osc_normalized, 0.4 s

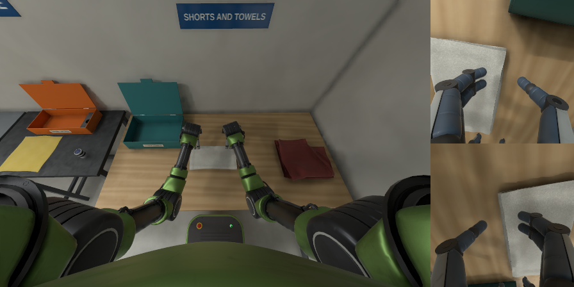R 604 -86 65, 1 0 -100, -100 5 -1, 53, tips 0 -35 145, 12 35 146, -12 35 146. L 602 120 64, 1 0 -100, 100 9 1, 52, tips 0 35 145, 12 -35 147, -12 -35 147. Base. Head 0 58. Camera 103 0 853, 53 0 -85, 0 -100 0

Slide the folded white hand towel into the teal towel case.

[-0.054, -0.002, -0.026, 0.000, 0.000, 0.000, 0.12, 0.000, 0.000, 0.000, 0.000, 0.000, 0.000, 0.000, 0.000, 0.000, -0.055, 0.001, -0.024, 0.000, 0.000, 0.000, 0.12, 0.000, 0.000, 0.000, 0.000, 0.000, 0.000, 0.000, 0.000, 0.000, 0.000, 0.000, 0.000, 0.000, 0.000]
